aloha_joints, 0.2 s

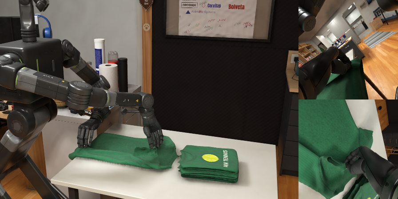R joints 75 -8 -94 43 73 -64 -52, 560 55 837, 35 -49 -80, -10 83 -55, 0, tips 16 47 120, 22 57 125, 4 55 124, -12 51 122, -28 53 109. L joints 22 43 -66 115 95 -29 -65, 241 -25 832, 1 -56 -83, 0 83 -56, 0, tips 11 -50 121, 18 -56 126, 3 -56 126, -13 -49 121, -28 -51 109. Torso joints 336. Base. Camera 985 -1253 1531, -30 90 -32, 95 32 0
[0.383, 0.747, -1.151, 2.009, 1.666, -0.498, -1.143, 0.00, 0.011, -0.050, 0.121, 0.018, -0.056, 0.126, 0.003, -0.056, 0.126, -0.013, -0.049, 0.121, -0.028, -0.051, 0.109, 1.304, -0.142, -1.648, 0.754, 1.281, -1.122, -0.899, 0.00, 0.016, 0.047, 0.120, 0.022, 0.057, 0.125, 0.004, 0.055, 0.124, -0.012, 0.051, 0.122, -0.028, 0.053, 0.109, 0.336, 0.000, 0.000, 0.000]

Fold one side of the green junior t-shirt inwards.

[0.352, 0.748, -1.116, 1.985, 1.766, -0.522, -1.256, 0.00, 0.019, -0.068, 0.110, 0.020, -0.039, 0.118, 0.004, -0.046, 0.121, -0.013, -0.049, 0.121, -0.028, -0.051, 0.109, 1.297, -0.172, -1.650, 0.727, 1.256, -1.138, -0.892, 0.00, 0.018, 0.066, 0.111, 0.020, 0.040, 0.118, 0.005, 0.048, 0.121, -0.012, 0.051, 0.122, -0.028, 0.054, 0.109, 0.337, 0.000, 0.000, 0.000]
